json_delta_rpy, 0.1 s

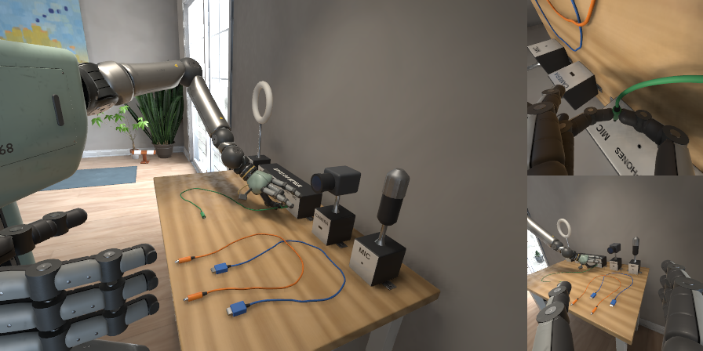R 420 -233 274, 56 82 -7, 83 -56 4, 126, tips 0 -75 145, 23 74 147, 0 74 147, -23 74 147. L 605 333 40, 78 -22 -59, -35 64 -69, 5, tips 0 14 129, 23 -78 145, 0 -9 131, -23 -78 145. Base. Camera 581 -414 426, -6 93 -35, 99 9 6

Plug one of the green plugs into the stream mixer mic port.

{"left": {"position": {"x": 1.8, "y": 1.6, "z": 0.6}, "grip": 0.00}}
